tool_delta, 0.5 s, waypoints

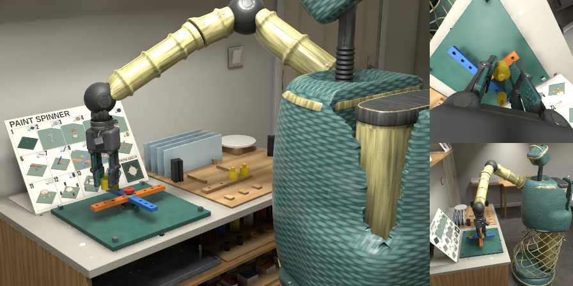R -309 591 1595, 1 100 -1, -96 1 26, 29. Base. Camera 731, 0 29 96, 100 1 0

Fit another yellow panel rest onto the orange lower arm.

R516513520499500499490 B500500500
